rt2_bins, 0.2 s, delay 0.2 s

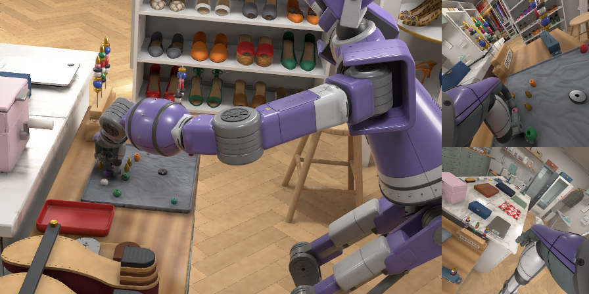R 517 -324 421, 0 0 -100, 100 0 0, 96, tips 15 -12 123, 21 106 124, 4 106 125, -13 107 122. L 629 122 5, 1 -3 -100, -43 90 -3, 2, tips 18 -34 106, 19 -58 108, 6 -44 72, -10 -40 63. Base. Camera 343 1640 879, 2 -89 -46, -99 -7 9

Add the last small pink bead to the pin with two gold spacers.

0 128 128 128 128 128 128 0 128 128 128 128 128 128 128 128 128 128 128 128 121 117 149 129 127 133 255 128 128 128 128 128 128 128 128 127 128 128 127 128 128 128
